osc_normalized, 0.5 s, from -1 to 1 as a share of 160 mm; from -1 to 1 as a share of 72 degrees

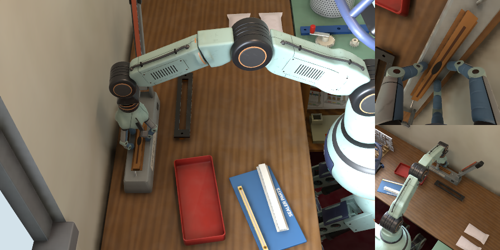R 621 72 74, 1 0 -100, 100 6 1, 45, tips 0 -31 146, 26 15 146, -26 15 146. Base. Camera 287 1017 1317, 12 -62 -77, -99 -9 -8

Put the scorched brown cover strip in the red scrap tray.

[-0.006, 0.002, 0.031, 0.001, -0.003, -0.007, 0.67, 0.000, 0.062, -0.008, -0.063, -0.037, -0.016, 0.063, -0.036, -0.015, 0.000, 0.000, 0.000]
